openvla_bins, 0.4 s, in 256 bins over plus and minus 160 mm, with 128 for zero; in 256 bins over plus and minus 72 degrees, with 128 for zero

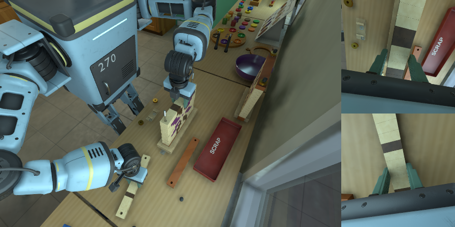R -155 300 671, -5 73 68, -95 -25 20, 35. L 39 -49 661, 7 51 86, 86 41 -31, 46. Base. Camera 733, -2 -58 -81

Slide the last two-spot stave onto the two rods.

129 90 89 128 129 129 59 141 87 111 128 128 128 107 128 128 128
